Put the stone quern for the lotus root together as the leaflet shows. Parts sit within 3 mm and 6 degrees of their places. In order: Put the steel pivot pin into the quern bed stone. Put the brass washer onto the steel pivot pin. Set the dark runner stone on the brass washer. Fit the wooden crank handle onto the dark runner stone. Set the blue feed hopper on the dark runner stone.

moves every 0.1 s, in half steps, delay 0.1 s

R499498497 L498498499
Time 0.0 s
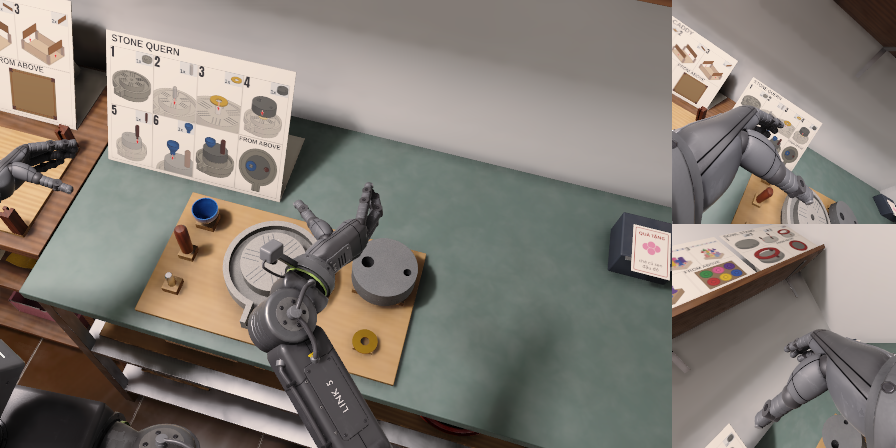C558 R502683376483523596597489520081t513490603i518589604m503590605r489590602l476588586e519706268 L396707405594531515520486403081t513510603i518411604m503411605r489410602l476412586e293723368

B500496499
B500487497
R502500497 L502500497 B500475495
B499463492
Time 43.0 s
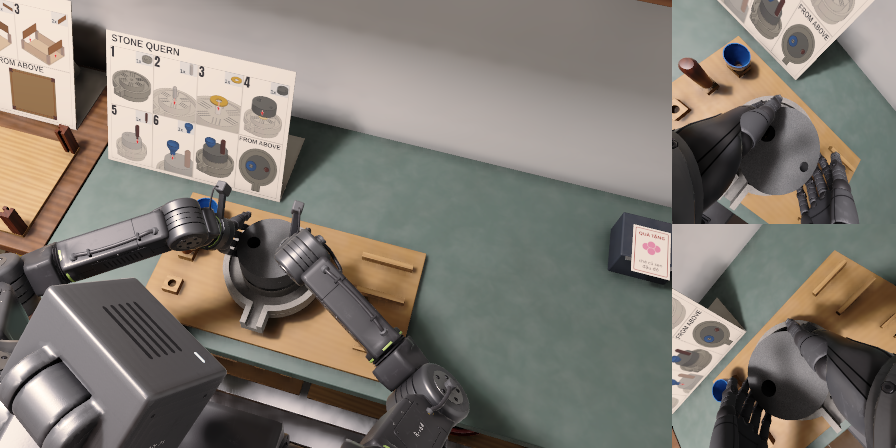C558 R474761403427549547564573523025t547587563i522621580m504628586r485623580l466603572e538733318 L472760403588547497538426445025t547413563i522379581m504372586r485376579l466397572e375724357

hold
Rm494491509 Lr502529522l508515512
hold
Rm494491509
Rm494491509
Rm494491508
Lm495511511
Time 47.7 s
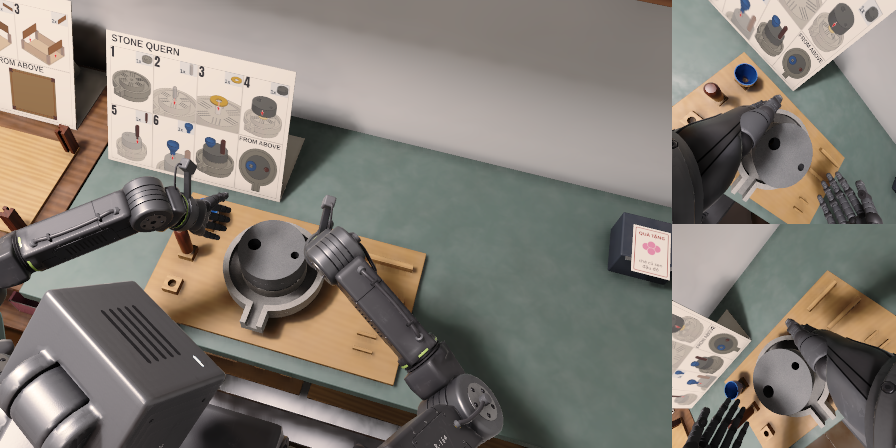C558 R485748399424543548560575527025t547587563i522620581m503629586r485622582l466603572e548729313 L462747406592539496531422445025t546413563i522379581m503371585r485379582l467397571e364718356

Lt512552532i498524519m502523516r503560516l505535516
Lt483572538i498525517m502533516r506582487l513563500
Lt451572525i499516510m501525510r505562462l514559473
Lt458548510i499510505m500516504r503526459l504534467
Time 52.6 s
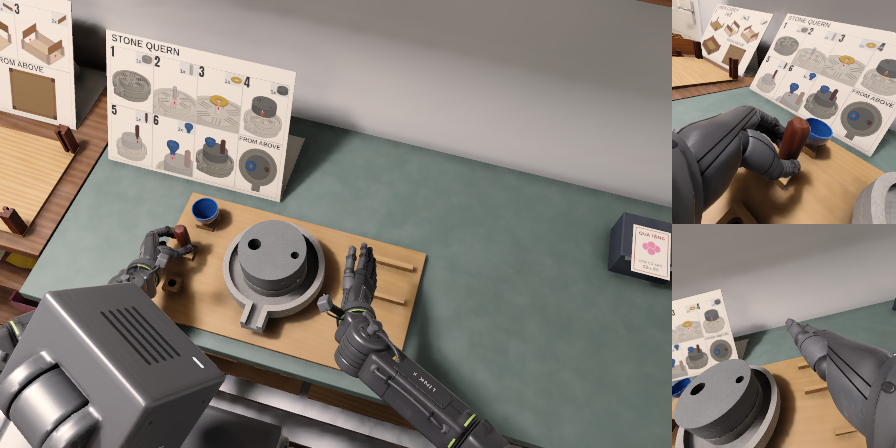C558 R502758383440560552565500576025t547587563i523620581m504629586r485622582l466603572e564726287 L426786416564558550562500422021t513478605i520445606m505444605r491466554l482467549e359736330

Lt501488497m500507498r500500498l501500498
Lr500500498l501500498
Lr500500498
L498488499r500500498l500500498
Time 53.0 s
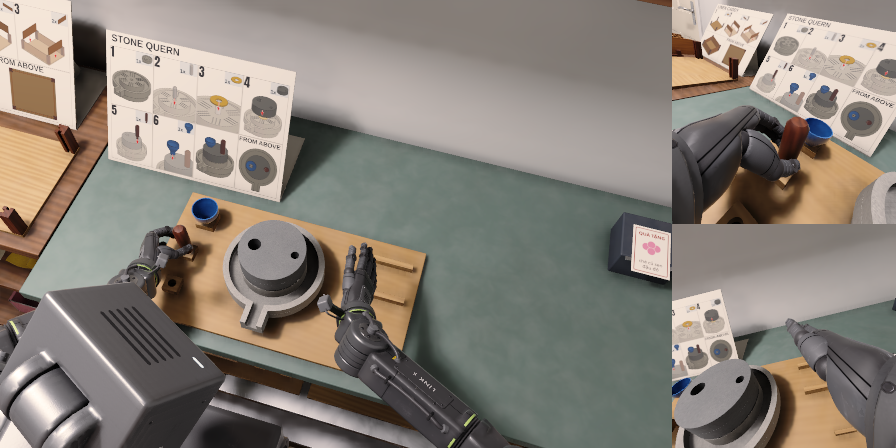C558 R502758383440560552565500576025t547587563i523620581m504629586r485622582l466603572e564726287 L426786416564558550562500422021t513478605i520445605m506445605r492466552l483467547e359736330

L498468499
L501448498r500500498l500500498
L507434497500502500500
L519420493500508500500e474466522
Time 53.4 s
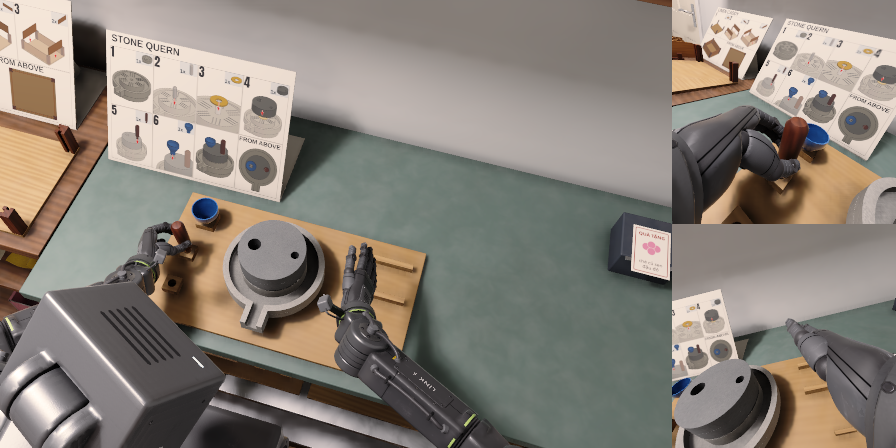C558 R502758383440560552565500576025t547587563i523620581m504629586r485622582l466603572e564726287 L426780416564558550562500422021t513478605i520445605m506445606r492467549l482467544e357733331

L537404490500516500500r500499498l500499499e475460529
L555392485500524500500e478454536
L567384481500530500500e483454541
L580388477501534498500
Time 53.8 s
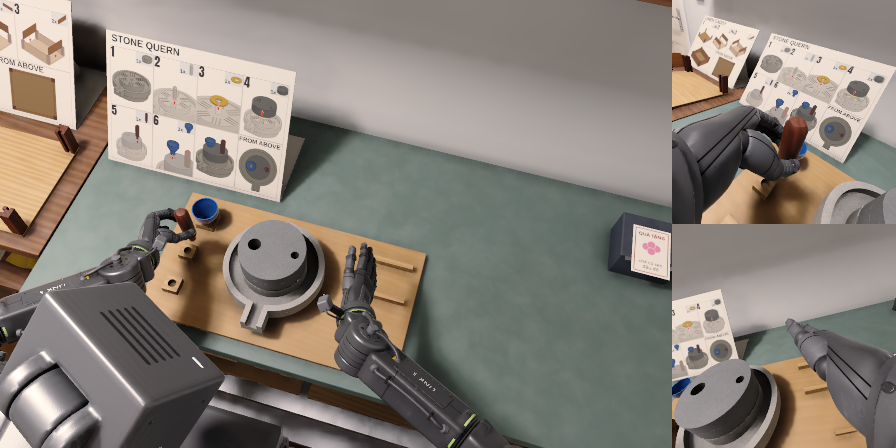C558 R502758383440560552565500576025t547587563i523620581m504629586r485622582l466603572e564726287 L433763414569558543553500415021t513478605i520445605m506445606r492466548l482466543e353727336

L595400473501536498500
L611424471500538500500
L626454466500536500500e554512549
L634480464500536500500e570524547
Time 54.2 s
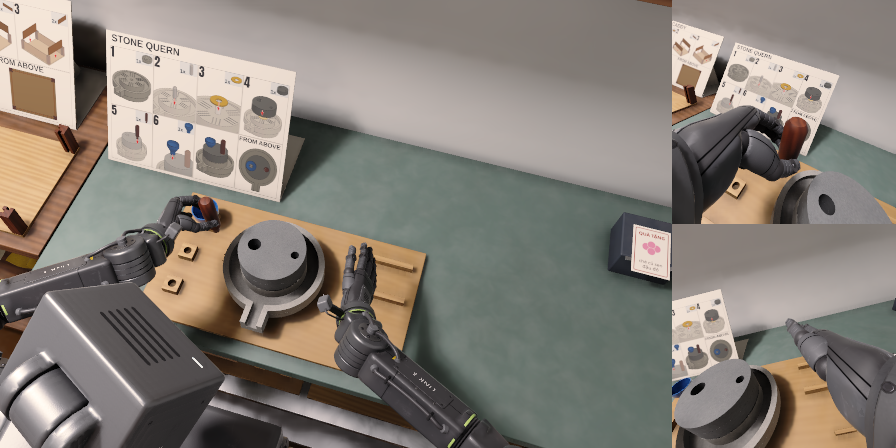C558 R502758383440560552565500576025t547587563i523620581m504629586r485622582l466603572e564726287 L448751410575558531538500408021t513478605i520445605m506445606r492466548l482466543e355724341

L639496463500534500500e581530544
L635504462501532498500e584530539
L626506466501530498500
L605506469500524500500
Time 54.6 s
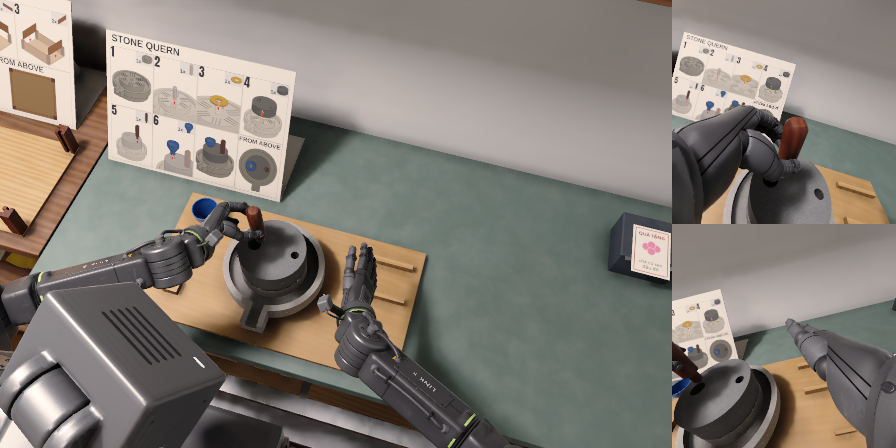C558 R502758383440560552565500576025t547587563i523620581m504629586r485622582l466603572e564726287 L472750404580558515519500402021t513478605i520445605m506445606r492466548l482466543e370730350

L580506477500518500500
L553508484500512500500
L528512489
L510512495
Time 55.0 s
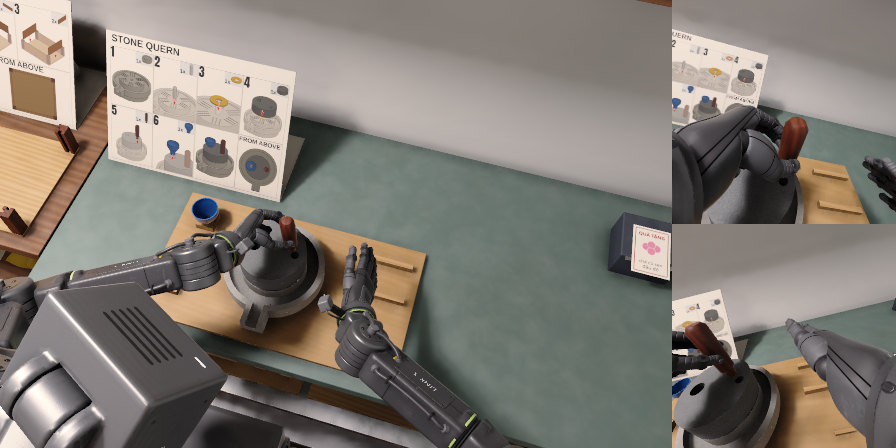C558 R502758383440560552565500576025t547587563i523620581m504629586r485622582l466603572e564726287 L483752401581558509511500401021t513478605i520445605m506445606r492466548l482466543e377732352

hold
hold
L499500497
hold
hold
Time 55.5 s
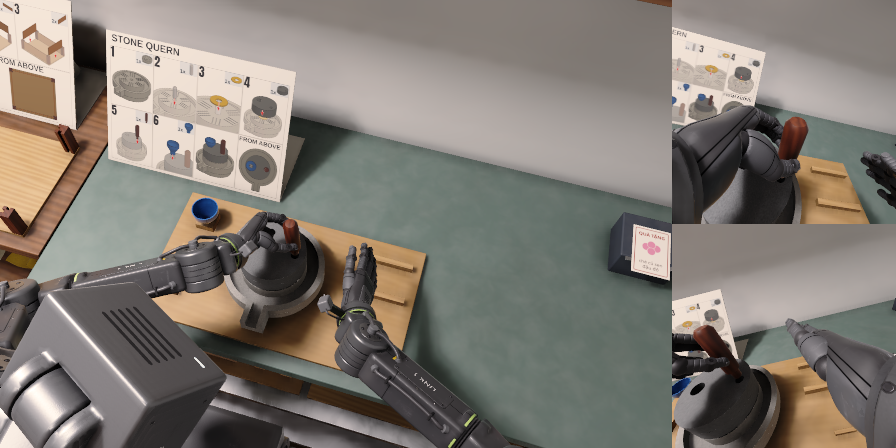C558 R502758383440560552565500576025t547587563i523620581m504629586r485622582l466603572e564726287 L484753401581558508510500401021t513478605i520445605m506445606r492466548l482466543e378733351

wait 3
L498504496
L496508495
L496510495
L498510496
L499512497
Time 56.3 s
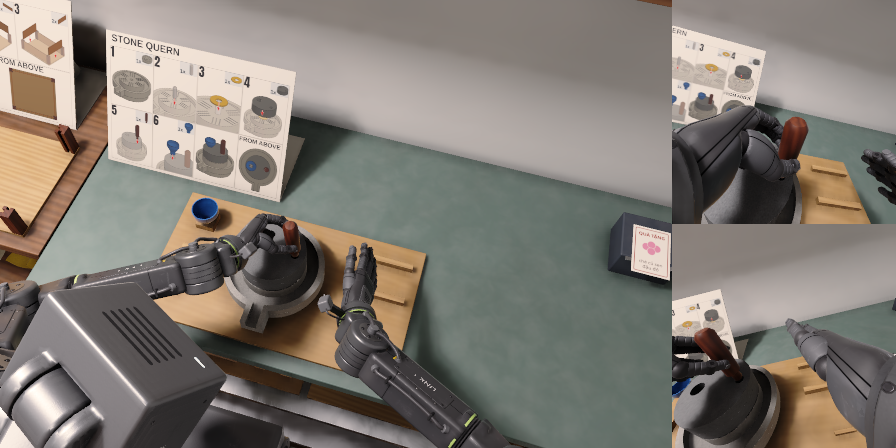C558 R502758383440560552565500576025t547587563i523620581m504629586r485622582l466603572e564726287 L483754400581558508510500401021t513478605i520445605m506445606r492466548l482466543e378733351

L501512498
L501512498
L501510498
L502510497
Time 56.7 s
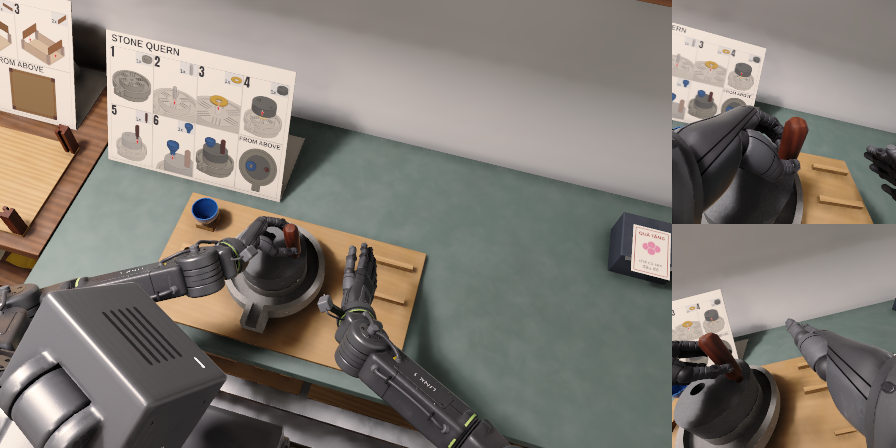C558 R502758383440560552565500576025t547587563i523620581m504629586r485622582l466603572e564726287 L484756400581558508510500401021t513478605i520445605m506445606r492466548l482466543e379734350

L502512497
L501512498
L499512497
L499512497
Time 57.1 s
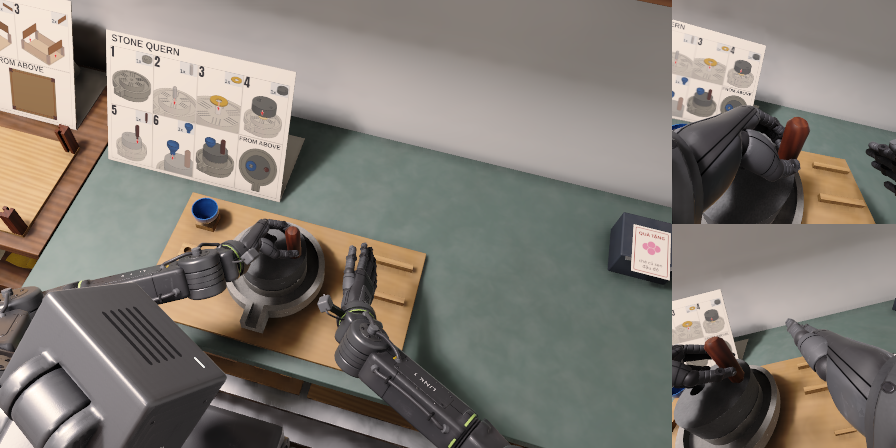C558 R502758383440560552565500576025t547587563i523620581m504629586r485622582l466603572e564726287 L484759400581558508510500401021t513478605i520445605m506445606r492466548l482466543e379735349

L499510497
Le501496503
hold
hold
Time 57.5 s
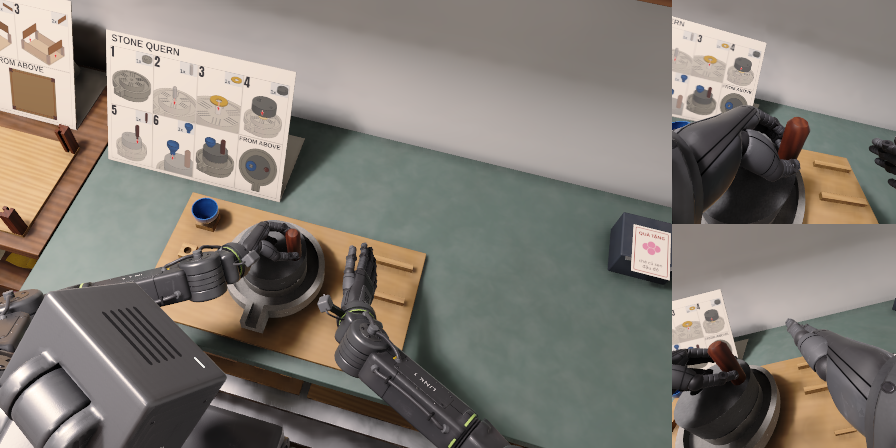C558 R502758383440560552565500576025t547587563i523620581m504629586r485622582l466603572e564726287 L484760400581558508510500401021t513478605i520445605m506445606r492466548l482466543e380736349

hold
hold
L498498499t501494499i500503500m499504499r500499500
L497498498t499500500i500501500m500501500r500500499
L497496498t500501500i500499500m500499500r500501500
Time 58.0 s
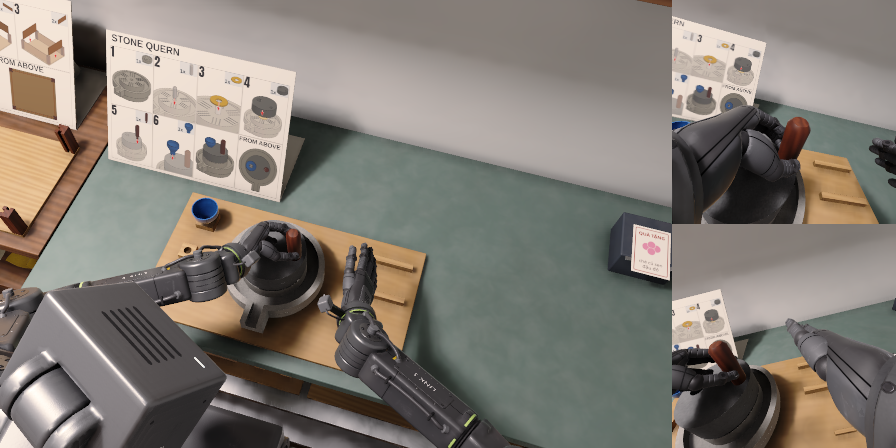C558 R502758383440560552565500576025t547587563i523620581m504629586r485622582l466603572e564726287 L484760400581558508510500401022t513480605i520445606m505444606r492465548l482466543e379735349

L495496497t500501500i500498500m500498500r500501500
L492494497t500501500i500497500m500497500
L485490498t500502500i500497500m500497500
L469478497t500508500i500491500m500492500r500500502l500501502
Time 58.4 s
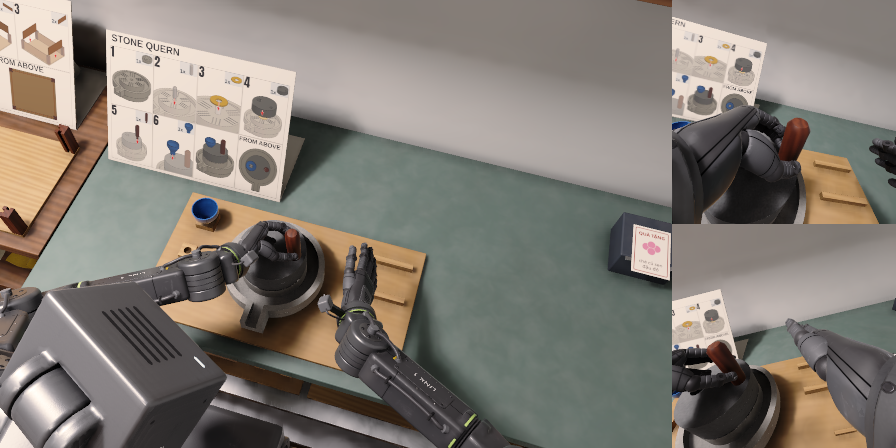C558 R502758383440560552565500576025t547587563i523620581m504629586r485622582l466603572e564726287 L483760400581558508510500401027t513481605i520442606m505441606r492466548l482466543e378735349

L449468498t500501500i500498500m500499500r500499504
L424464511501492498500t500504500i500495500m500495500r500500504
L402470528501482498500t500508499i500492499m500492499l501500504e432468488
L388478545501472498500t500514499i500486499m500486499r500500502e434470482
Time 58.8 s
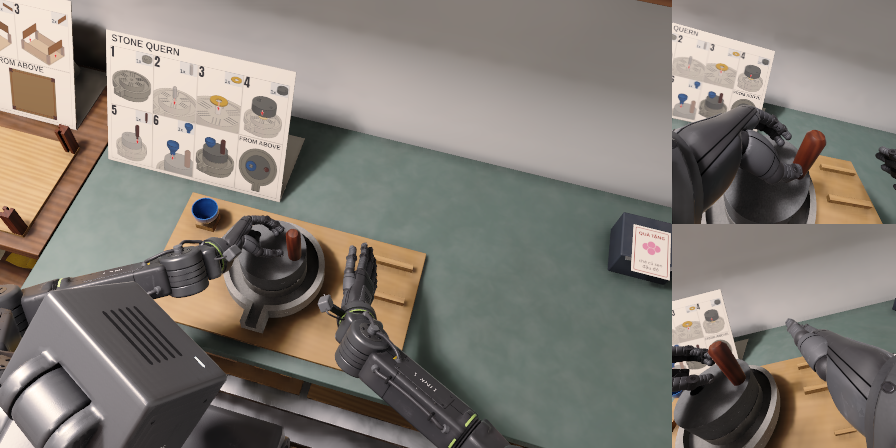C558 R502758383440560552565500576025t547587563i523620581m504629586r485622582l466603572e564726287 L475755401581558510512500401037t513486605i520437606m505436606r492466552l482467545e372732349

L380488559501464498500t500517500i500484500m500484500r500500502e440474479
L377496567501462498500t500511500e447478476
L375504570501460498500m500494500r500500502l500500501e454482476
L377522567501460498500l500500501e463490472
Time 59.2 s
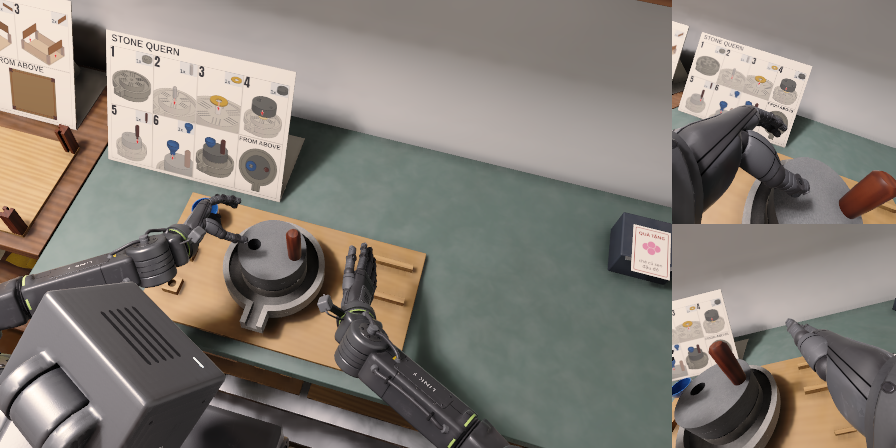C558 R502758383440560552565500576025t547587563i523620581m504629586r485622582l466603572e564726287 L453753413577557527533500406071t512503604i520419606m506419606r492466554l482467549e360727344

L382544563501462498500e473500471
L392570555501466498500
L402588547501472498500
L414598538501476498500
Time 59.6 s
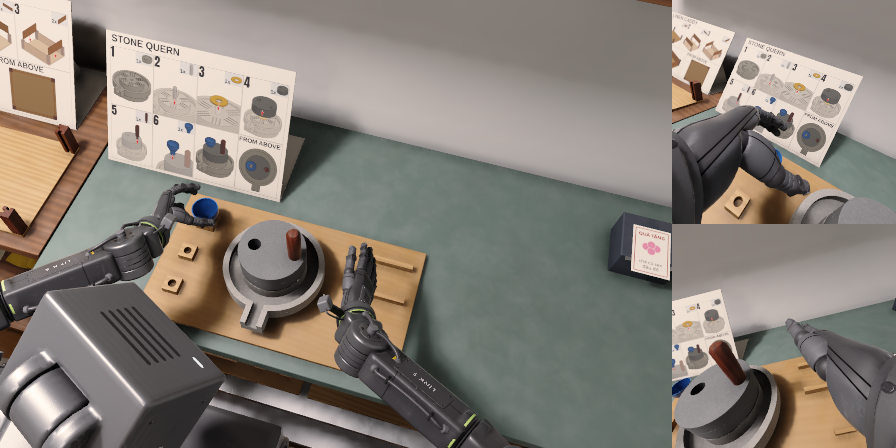C558 R502758383440560552565500576025t547587563i523620581m504629586r485622582l466603572e564726287 L437761422572556540549500413072t512503604i520419606m506418605r492466555l482467550e357726341

L427596530501480498500
L444582521500484500500e519530481
L458562514500488500500e517522487
L476538508e513514494
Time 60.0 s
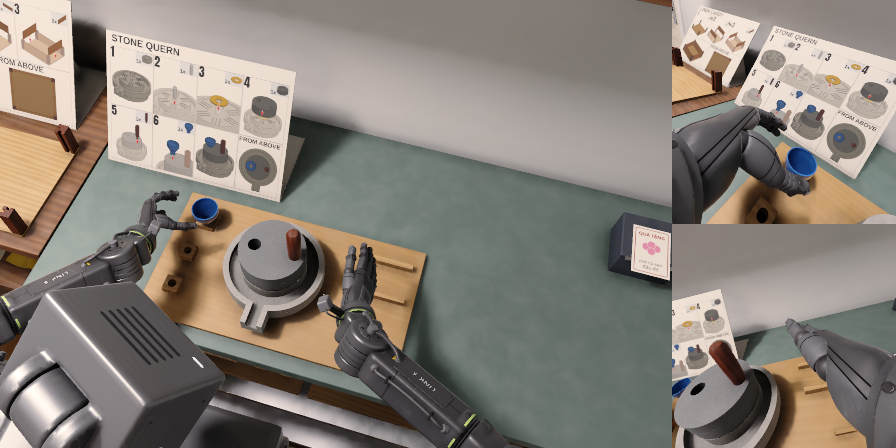C558 R502758383440560552565500576025t547587563i523620581m504629586r485622582l466603572e564726287 L425776428568555548558499419072t512503604i520419606m506418605r492466555l482467550e359732336

Le508508498
L496506500
hold
hold
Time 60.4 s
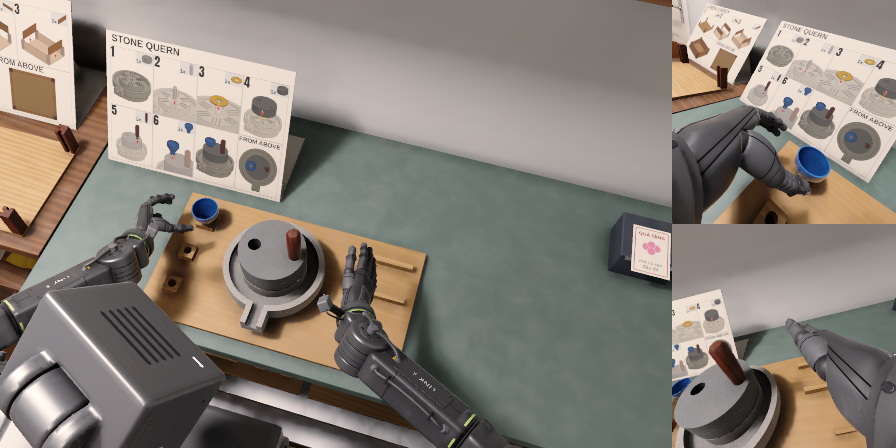C558 R502758383440560552565500576025t547587563i523620581m504629586r485622582l466603572e564726287 L423779428567555549559499420072t512503604i520419606m506418605r492466555l482467550e359733335

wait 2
L515510507
L529522518502498501500
L541532526
L543532529
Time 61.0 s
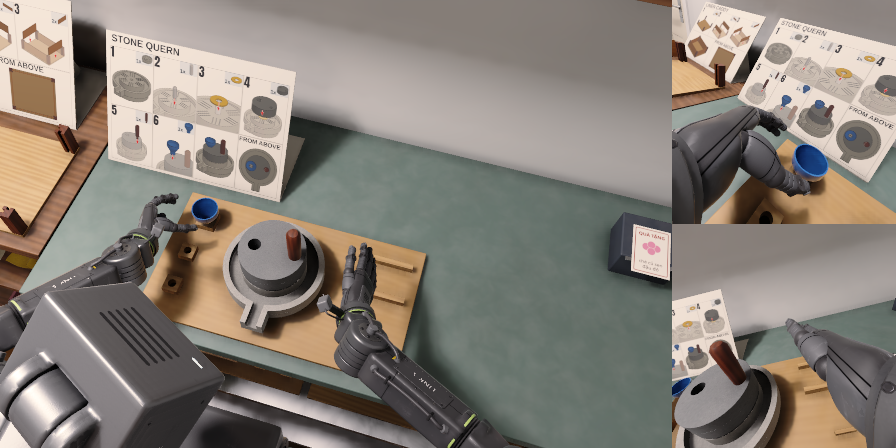C558 R502758383440560552565500576025t547587563i523620581m504629586r485622582l466603572e564726287 L427781431567555550560500420072t512503604i520419606m506418605r492466555l482467550e364736336

L539528525
L530522519t500497500i500502500m500502500
L525518516t500494500i500504500m500505500
L520516513
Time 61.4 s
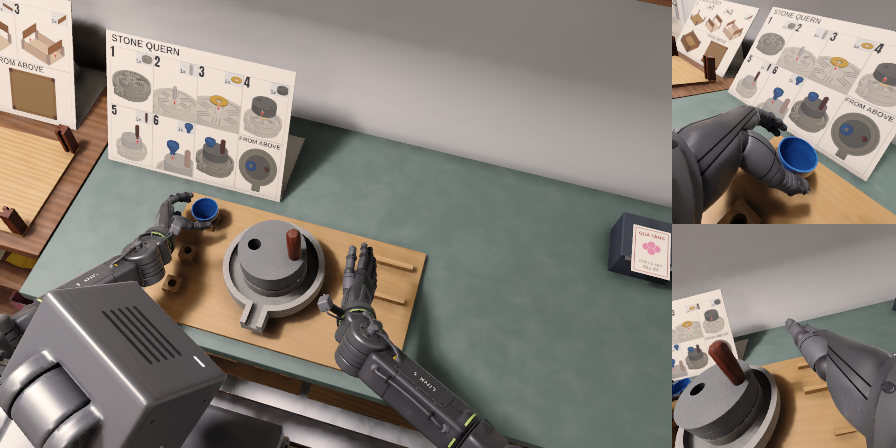C558 R502758383440560552565500576025t547587563i523620581m504629586r485622582l466603572e564726287 L432786435567555550560500420067t513500604i520421606m506420605r492466555l482467550e372739339

L514510509t500495500i500504500m500505500
L508506503t500495500i500504500m500505500
Lt500495500i500504500m500505500
Lt500495500i500504500m500505500
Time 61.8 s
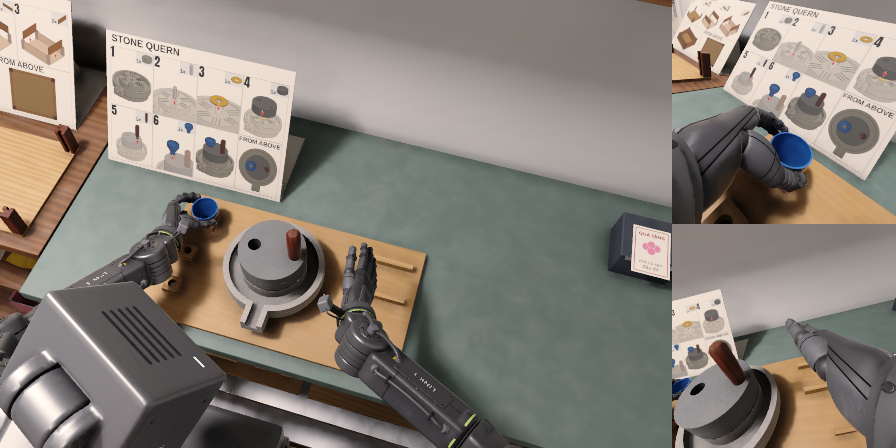C558 R502758383440560552565500576025t547587563i523620581m504629586r485622582l466603572e564726287 L434787436567555550560500420056t513495604i520425606m506426605r492466555l482467550e375740340

Lt500495500i500504500m500505500
Lt500501500i500504500m500501500
Lt500501500i500504500
Lt500495500i499500500m500502499
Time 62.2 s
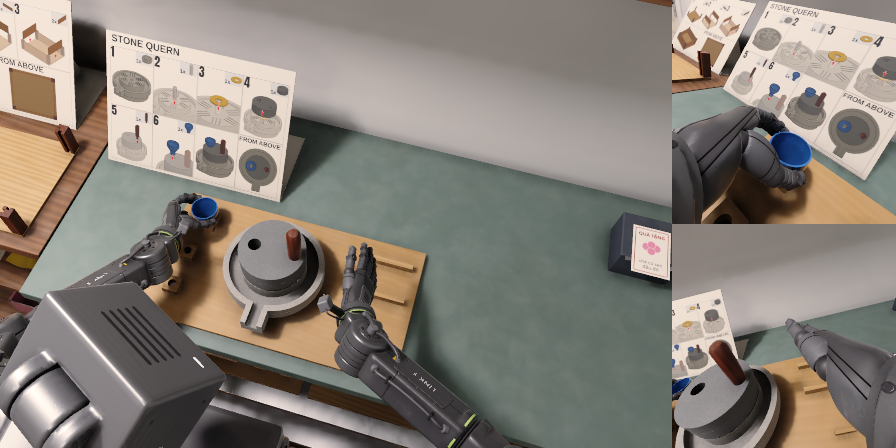C558 R502758383440560552565500576025t547587563i523620581m504629586r485622582l466603572e564726287 L434788436566555550560500420053t512494604i520430606m505429606r492466555l482467550e375740340

Lt501488500i499501500m500505499r500500499l500500499
Lt501485499i499503500m500506499r500500497l500500498
Li500505500
Li500506500m500507499r500500498l501500498
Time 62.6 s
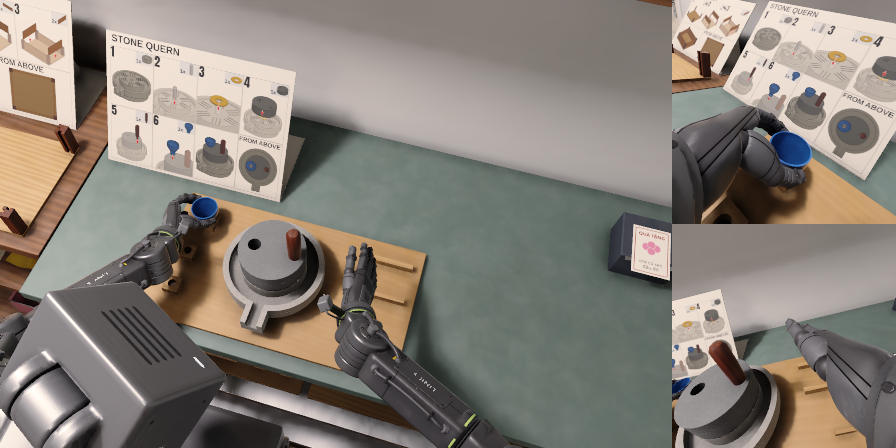C558 R502758383440560552565500576025t547587563i523620581m504629586r485622582l466603572e564726287 L434788436567555550560500420050t513491605i520429606m505429605r492466553l482467548e375740340

Lr500500498l501500498
Lt500488499r500500498
L497496501
Lr500500498l500500498
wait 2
L498478499m500506499r499499498l500499499e489488510
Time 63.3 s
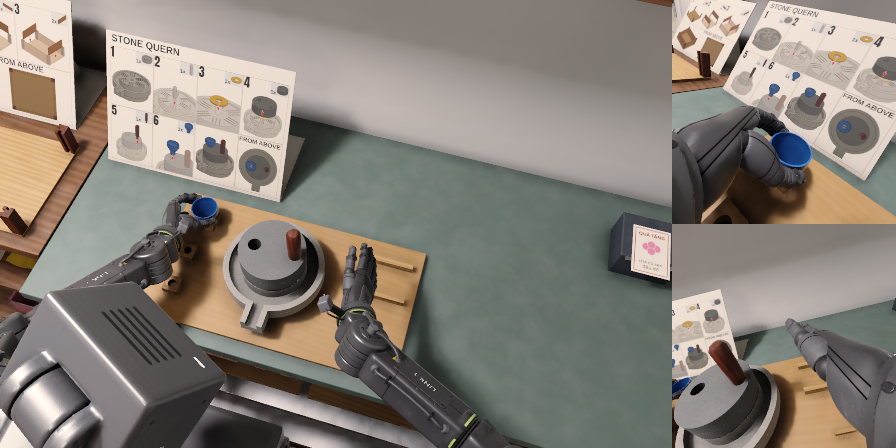C558 R502758383440560552565500576025t547587563i523620581m504629586r485622582l466603572e564726287 L434787436567555550560500420050t513492605i520430606m505430605r492466549l483467545e375740340

L498460499e478480512
L499442497
L505434492500504500500
L519422481500508500500t500487499r500499499l500499499
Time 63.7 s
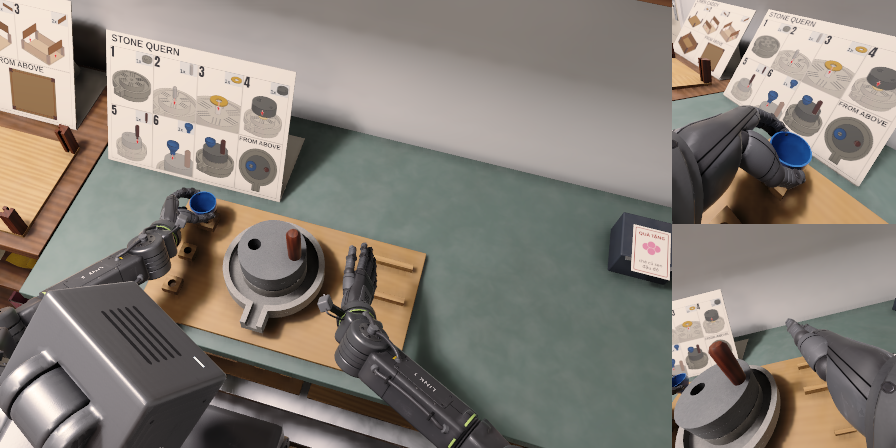C558 R502758383440560552565500576025t547587563i523620581m504629586r485622582l466603572e564726287 L434780436567555550560500420050t512492605i520430606m505430605r491465548l482466544e371737341

L534410469500514500500
L547398459500520500500e462460519
L555394450500524500500e464456523
L562396442500528500500e468456525
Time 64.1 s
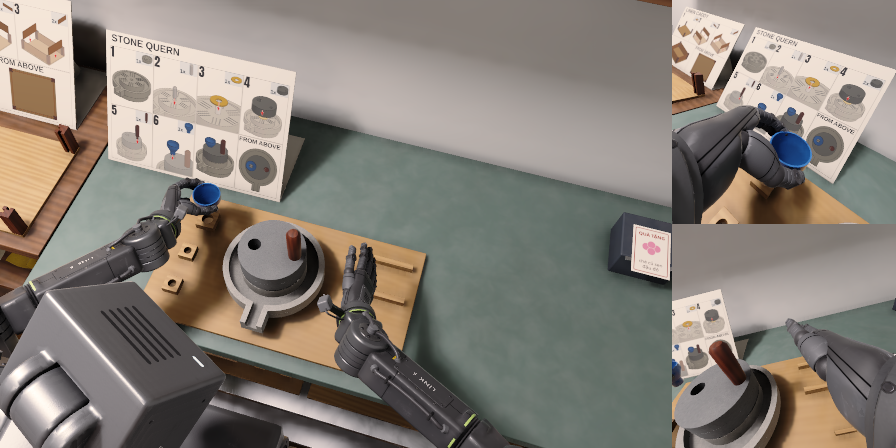C558 R502758383440560552565500576025t547587563i523620581m504629586r485622582l466603572e564726287 L439767432570556545554500416049t512492605i520430606m505430605r492465547l482465543e366733343

L569406435500532500500e476462523
L577430423500538500500e487474518
L582458415500542500500e495484511
L578482414500540500500e500494507
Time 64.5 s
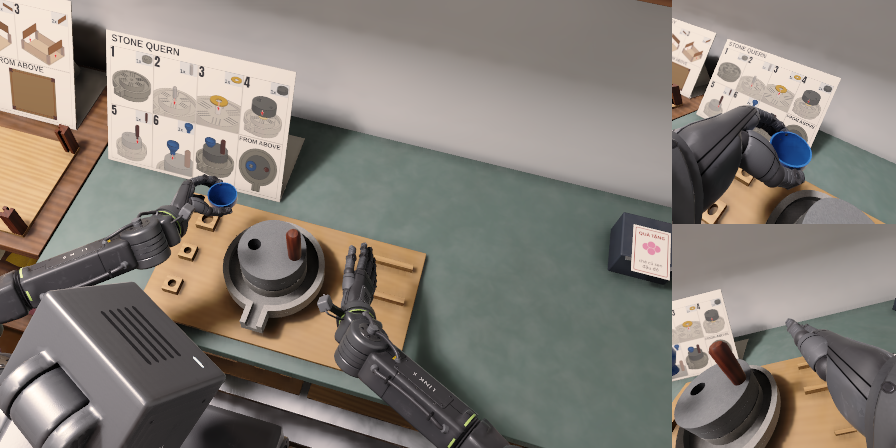C558 R502758383440560552565500576025t547587563i523620581m504629586r485622582l466603572e564726287 L453753419577556530536500407049t512492605i520430606m505430605r492465547l482465543e362726346

L571498422500536500500e507500504
L555506435498530499500e508504503
L540510452499522497500e506504502
L523512472e504504500
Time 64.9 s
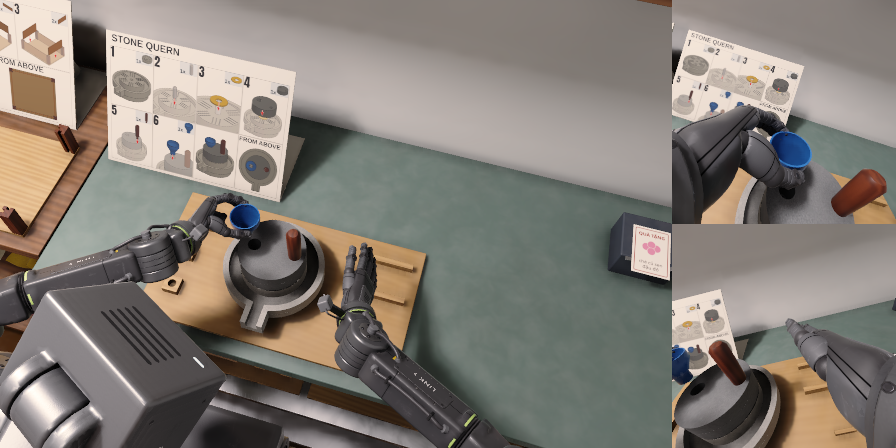C558 R502758383440560552565500576025t547587563i523620581m504629586r485622582l466603572e564726287 L462753409581556517521500402049t512492605i520430606m505430605r492465547l482465543e363727347

L511512486500506500500e504504500
L504510493500504500500
hold
Lt502487499r500499500
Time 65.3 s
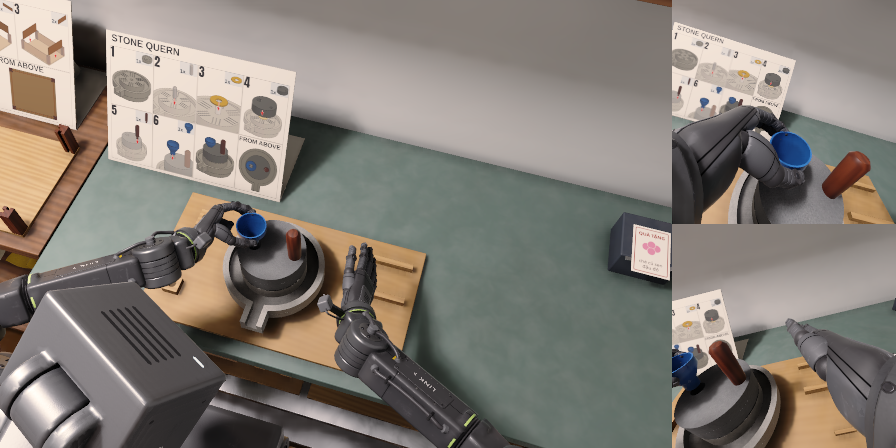C558 R502758383440560552565500576025t547587563i523620581m504629586r485622582l466603572e564726287 L464755406582555514516500401049t512492605i520430606m505430605r492465547l482465543e363727347

hold
hold
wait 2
L499500497
L502504494
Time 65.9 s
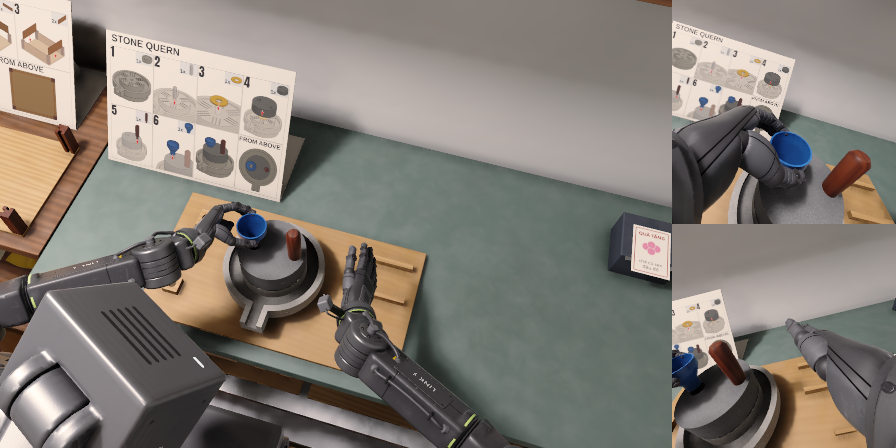C558 R502758383440560552565500576025t547587563i523620581m504629586r485622582l466603572e564726287 L464755406582555514516500401050t513492605i520430606m505430605r492464547l482465543e363727347

L503508495
L503512495
L502512497
L500514496
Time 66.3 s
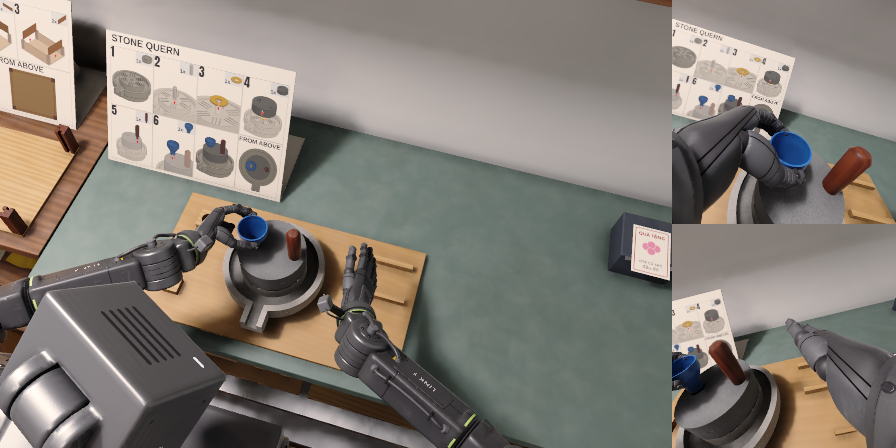C558 R502758383440560552565500576025t547587563i523620581m504629586r485622582l466603572e564726287 L465757406582555514516500401050t513492605i520430606m505430605r492464547l482465543e364728346

L498514496
L496514495
L496512495
L498512496
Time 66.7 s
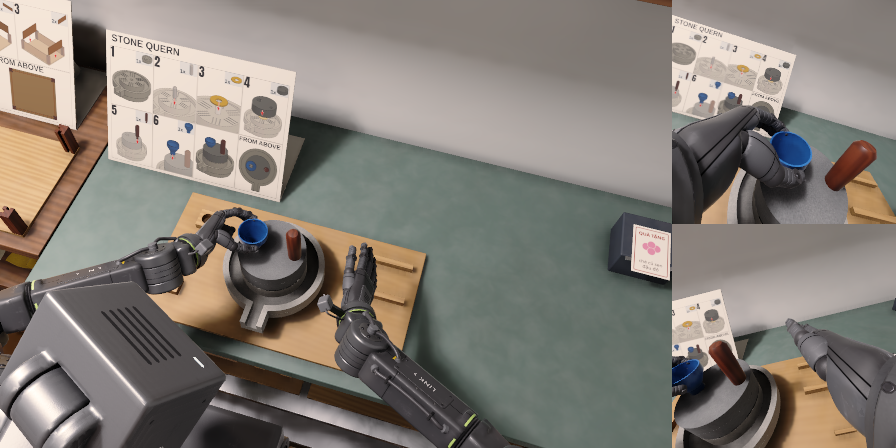C558 R502758383440560552565500576025t547587563i523620581m504629586r485622582l466603572e564726287 L464759405582555514516500401050t513492605i520430606m505430605r492464547l482465543e364729345

L498514496
L498514499
L498512499
hold
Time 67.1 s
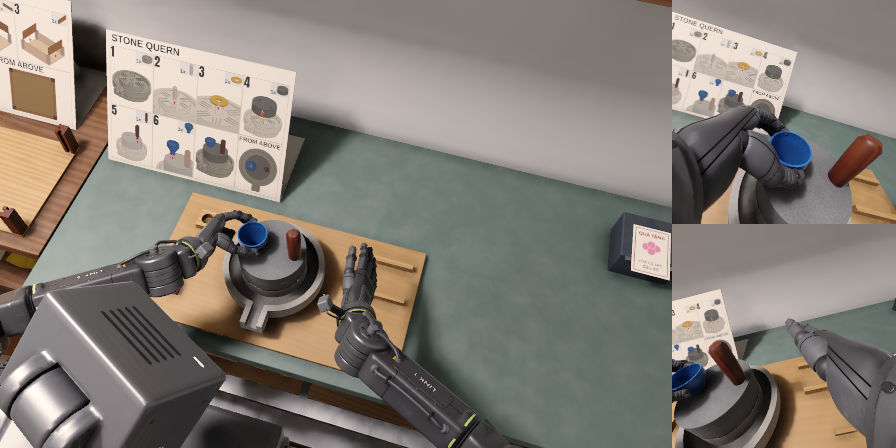C558 R502758383440560552565500576025t547587563i523620581m504629586r485622582l466603572e564726287 L464761405582555514516500401049t513492605i520430606m505430605r492464547l482465543e364731344

hold
L499500497
L499500497
hold
Lt500490500i499504500m500504500
Lt500497500i500501500m500501500
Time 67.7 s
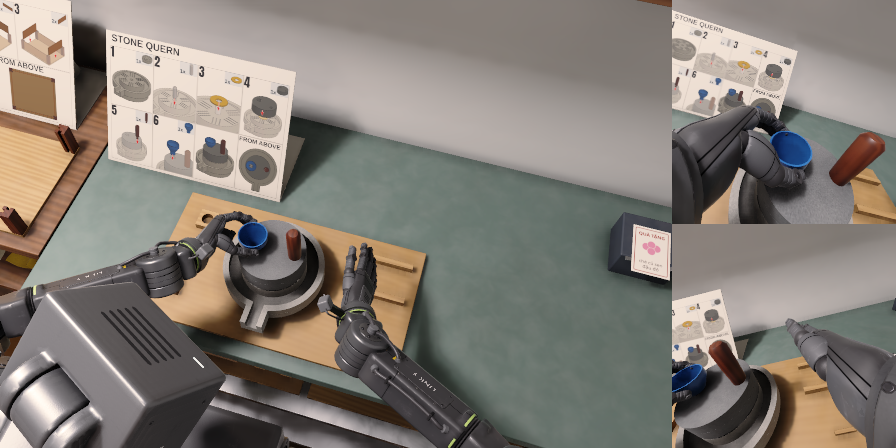C558 R502758383440560552565500576025t547587563i523620581m504629586r485622582l466603572e564726287 L464762405582555514516500401049t513492605i520429606m505430605r492464547l482465543e364731344

Lt500501500i500499500m500499500
Lt500501500i500499500m500499500
Lt500502500i500498500m500498500
Lt500502500i500497500m500497500
Lt500506500i500494500m500494500r500501501l500501501
